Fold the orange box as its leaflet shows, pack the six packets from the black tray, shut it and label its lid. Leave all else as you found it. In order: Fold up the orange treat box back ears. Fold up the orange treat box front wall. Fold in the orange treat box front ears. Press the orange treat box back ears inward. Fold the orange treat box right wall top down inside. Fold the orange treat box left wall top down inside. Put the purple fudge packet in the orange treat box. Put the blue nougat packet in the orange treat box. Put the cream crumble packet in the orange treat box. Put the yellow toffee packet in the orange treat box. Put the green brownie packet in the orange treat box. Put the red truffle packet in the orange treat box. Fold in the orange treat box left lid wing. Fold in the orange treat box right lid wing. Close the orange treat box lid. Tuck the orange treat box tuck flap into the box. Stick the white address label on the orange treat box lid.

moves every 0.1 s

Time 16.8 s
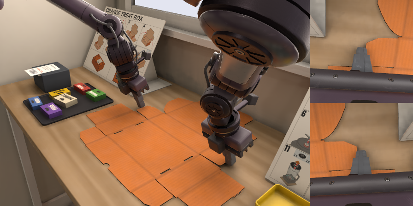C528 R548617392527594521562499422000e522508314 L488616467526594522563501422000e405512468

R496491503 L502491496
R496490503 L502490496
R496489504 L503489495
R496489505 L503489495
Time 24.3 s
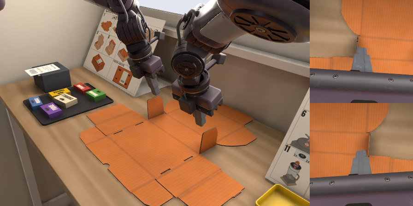C528 R527596405523591534577505436000e524503310 L501596451531594515562492422000e411508468

R452495479501469485540e499491477 L497500499504500503540
R453497480500469485540e499492482 L497500499503500503540
R454499483500469484540e499495486 L498502502503499502535
R454502484500469483534e499498492 L501510503502500501500
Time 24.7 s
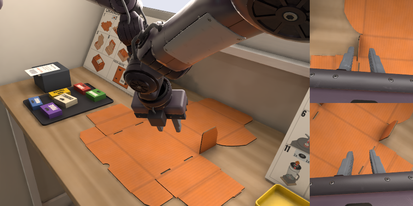C528 R506594396524585546596484478041e524499301 L500597450527594520563499422038e414509466

R456504486499469482500 L504518504501500501500
R458506487499470480500 L505521505
R459509488499471479500 L505521504
R460511488499471479500e491526517 L504519505
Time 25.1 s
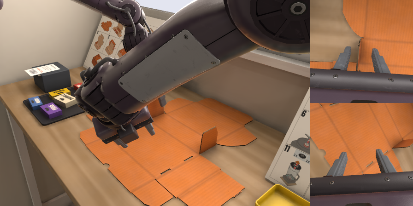C528 R490597390525580555590461517060e523503306 L502605452526594521563500422044e417512463

R462514489499473479500e483536508 L503516504
R470525491500479481500e476541502 L502512503
R480533494502486486500e473538498 L501509501
R489522497502493492500e482522497
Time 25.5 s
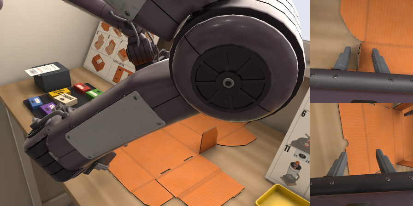C528 R475608386525573564562437547060e514519307 L504612454526594521563500422044e419513460

R496507499
hold
hold
hold
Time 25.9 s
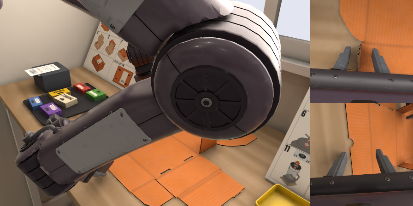C528 R474610385526572565560435547060e512521307 L504612454526594521563500422044e420513460

hold
R500500500
hold
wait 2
L499500500500500500460
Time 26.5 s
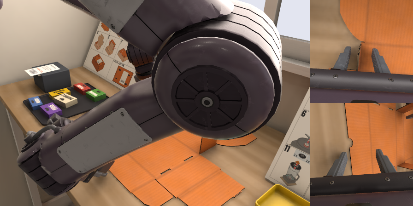C528 R474610386526572565560435547060e512521307 L504612454526594521563500422044e419513460

L499499500500500500460
L499499499500500499460
hold
hold
L499499500500500500472
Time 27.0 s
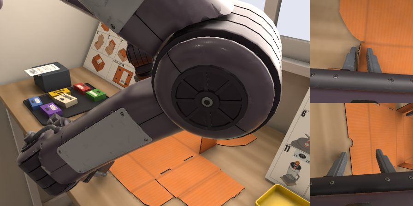C528 R474610386526572565560435547060e512521307 L504612454527594521563499422014e419514460

hold
hold
L499498500500500501500
L499496500499500501500
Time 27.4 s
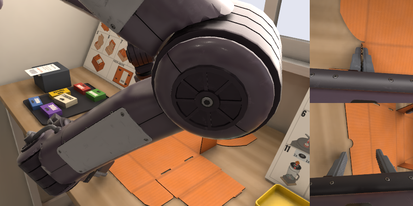C528 R474610386526572565560435547060e512521307 L504612454527594521563500422002e420513460

L499494499498500502500
L498493499498500503500
R501500500 L498493499498500503500
R503502502500499500500e501498495 L498493499498500503500
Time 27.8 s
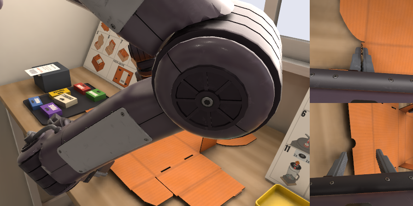C528 R474610386526572565560435547060e512521307 L504610454524595519563500422002e420513460

R506502504e501497493 L499495499498500502500
R509501506e501497494
R508500507e501497495
R505500505e500499495
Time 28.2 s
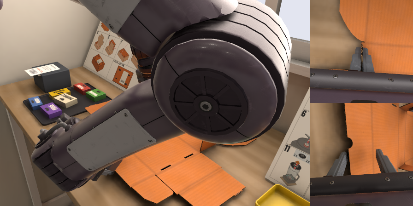C528 R478611388525572565559435548060e512520304 L504609454522596517563500422002e421512460

R503499503e500499496 L498500500
L498503500501500499500
L499504500501500498500
hold
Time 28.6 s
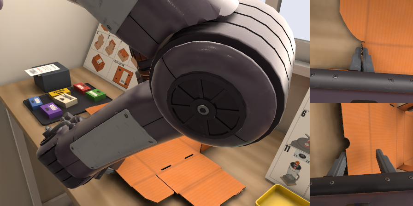C528 R479611389525572565559435548060e512520303 L504610454523596518563500422002e420513460

hold
hold
hold
L498499500501500500540
L498499500501500500540
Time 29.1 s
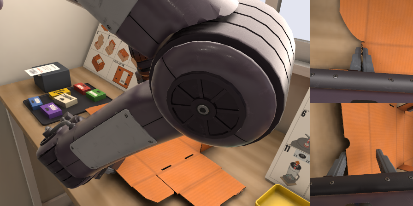C528 R479611389525572565559435548060e512520303 L504610454523595519563500422002e420513460

L499499499500500500540
L499499499500500500540
L499499500500500500540
L499500500500500500540
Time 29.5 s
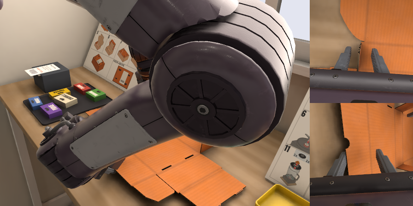C528 R479611389525572565559435548060e512520303 L504610454523595519563500422042e420513460

L499499500500500499540
L499499500500500499540
L498499500500500500540
L498499499500500500540
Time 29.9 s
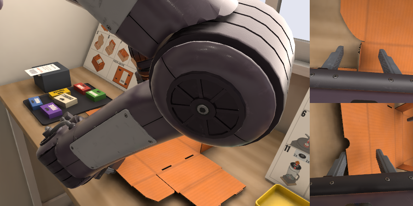C528 R479611389525572565559435548060e512520303 L504610454524595519563500422081e420513460

L499499499500500500537
hold
hold
hold
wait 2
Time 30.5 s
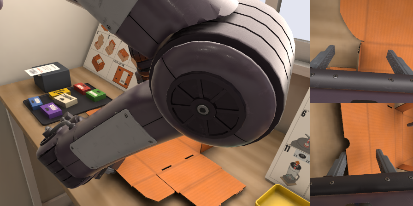C528 R479611389525572565559435548060e512520303 L504610454524595519563500422110e420513460

L493500493499500501500e502498500
L482500480497500504500
L474500471496500506500
L471500469495500506500
